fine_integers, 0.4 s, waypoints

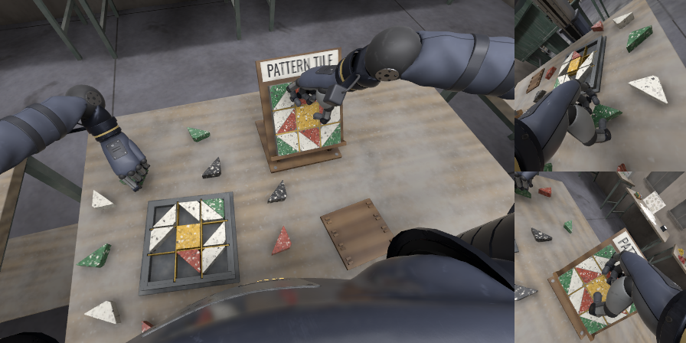R 461 -220 191, 0 0 -100, 87 50 0, 24, tips 16 20 106, 17 74 107, 6 44 74, -10 40 66, -22 39 60. L 480 236 27, 0 0 -100, 93 37 0, 17, tips 17 -24 107, 17 -68 108, 6 -43 65, -9 -41 58, -21 -40 52. Base. Camera 114 -16 612, 47 -12 -88, -24 -97 0
46051,-21976,19132,15687,27201,55,2369,1631,1997,10629,1664,7352,10710,615,4379,7432,-985,4025,6624,-2160,3933,5967,48000,23617,2694,-17610,-25956,-41,1720,1687,-2354,10705,1742,-6815,10772,635,-4332,6501,-936,-4093,5752,-2099,-4026,5229,0,0,0

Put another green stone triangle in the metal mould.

46011,-21975,19154,15684,27198,59,2358,1636,1990,10629,1664,7366,10715,616,4388,7432,-987,4027,6638,-2055,3941,5976,42370,19794,7043,-16697,-26571,-10,223,1753,-3520,10258,1934,-5610,10252,635,-4434,6322,-989,-4150,5691,-2115,-4171,5103,3,0,3
